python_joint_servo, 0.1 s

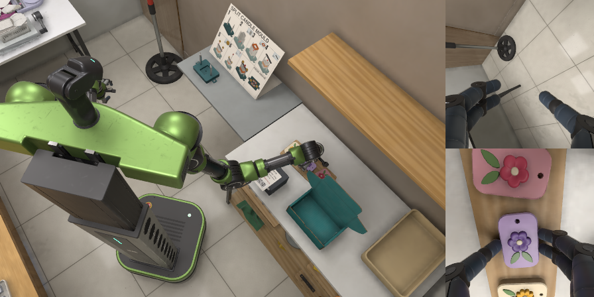R joints 60 21 80 18 -65 152, 391 -705 825, 0 0 -100, -82 57 0, 49, tips 0 -33 145, 12 33 147, -12 33 147. L joints 21 11 90 -1 -104 -15, 580 391 806, 60 7 -80, -79 -9 -60, 53, tips 0 36 145, 12 -34 147, -12 -34 147. Torso joints 617. Base. Camera -329 -442 2271, 43 9 -90, 23 -97 1
right.servo_j([1.055, 0.358, 1.404, 0.315, -1.134, 2.651])
right.gripper.move(0.049)
right.move_thumb(0.000, -0.033, 0.145)
right.move_index(0.012, 0.033, 0.147)
right.move_middle(-0.012, 0.033, 0.147)
left.servo_j([0.369, 0.189, 1.578, -0.014, -1.816, -0.262])
left.gripper.move(0.053)
left.move_thumb(0.000, 0.036, 0.145)
left.move_index(0.012, -0.034, 0.147)
left.move_middle(-0.012, -0.034, 0.147)
torso.move(0.617)
base.move(0.000, 0.000, 0.000)

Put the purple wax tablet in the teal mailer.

right.gripper.move(0.032)
right.move_thumb(0.000, -0.019, 0.142)
right.move_index(0.012, 0.022, 0.145)
right.move_middle(-0.012, 0.022, 0.145)
left.move_index(0.012, -0.035, 0.147)
left.move_middle(-0.012, -0.035, 0.147)
